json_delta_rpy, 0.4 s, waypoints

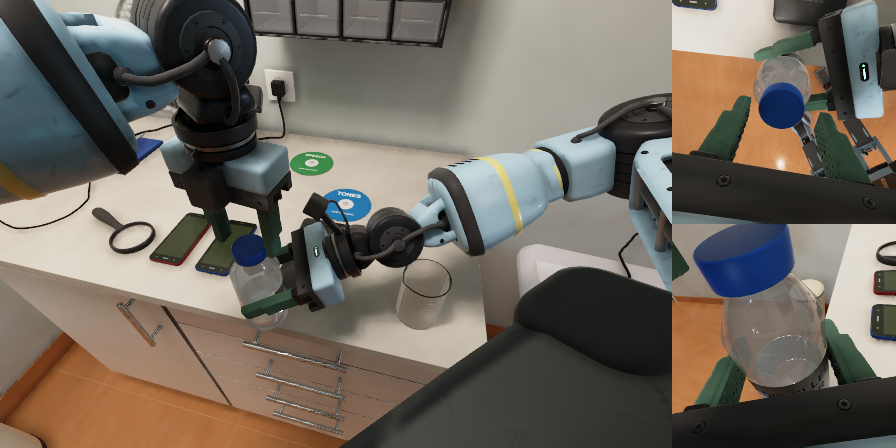R 445 -76 102, 33 88 -33, 94 -35 0, 62. L 438 -86 205, 0 1 -100, -79 -62 0, 58. Camera 161 -42 472, 63 -37 -69, -51 -86 0

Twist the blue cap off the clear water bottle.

{"right": {"position": {"x": -0.1, "y": -0.2, "z": 0.6}, "grip": 0.50}, "left": {"position": {"x": 0.9, "y": 1.1, "z": -17.6}, "rotation": {"roll": 0.0, "pitch": -0.1, "yaw": 0.0}}}
